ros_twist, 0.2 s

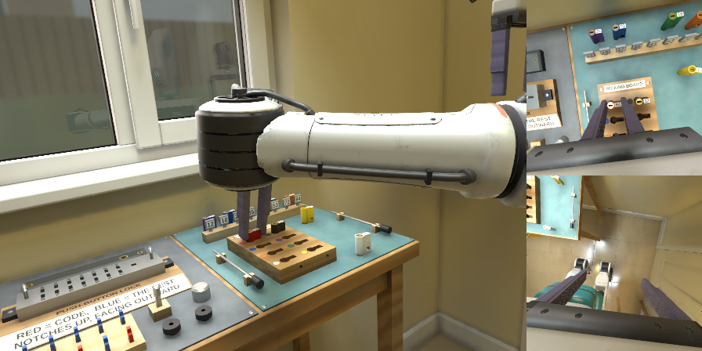R 304 -205 1145, 0 0 -100, 0 -100 0, 128. L 571 284 902, 21 3 -98, 0 -100 -3, 33. Base. Camera -37 627 1174, 83 -52 -22, -55 -83 -9

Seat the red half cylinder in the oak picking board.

right_twist: {linear: {x: 0.000, y: 0.000, z: 0.000}, angular: {x: 0.00, y: 0.00, z: 0.00}}
right_gripper: {position: 0.128}
left_twist: {linear: {x: 0.004, y: 0.007, z: -0.007}, angular: {x: -0.09, y: 0.02, z: 0.00}}
left_gripper: {position: 0.022}
cmd_vel: {linear: {x: 0.000, y: 0.000}, angular: {z: 0.00}}
